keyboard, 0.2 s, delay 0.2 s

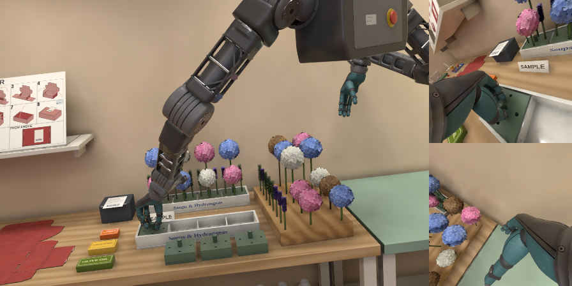R 487 277 1638, -19 83 -52, -20 48 85, 96, tips 15 -12 123, 21 106 124, 4 106 125, -13 107 122. L -275 559 1362, -4 100 4, 81 6 -58, 23, tips 15 -26 124, 24 -64 125, 6 -64 125, -10 -42 58. Base. Camera 617, -2 21 98, 99 11 0

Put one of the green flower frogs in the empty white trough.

L> r17 z11 index 0 1 0 middle 1 0 0 ring 0 0 1
